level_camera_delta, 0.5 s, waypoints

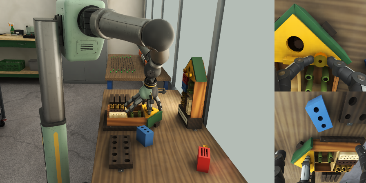R 62 477 1092, -7 95 30, -98 0 -21, 126, tips 0 -75 145, 23 103 129, 0 74 147, -23 103 129. L 89 561 1266, 0 100 5, 8 5 -99, 22, tips 0 21 145, 23 -93 137, 0 -19 146, -23 -90 139. Base. Camera 659, 1 33 94, 100 -4 0

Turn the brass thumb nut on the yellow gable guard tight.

R500500500500500500499t500500500i500500500m500500500r500500500 L499500500500603500484t500494498i500504502m500508498r500510506 B500500500
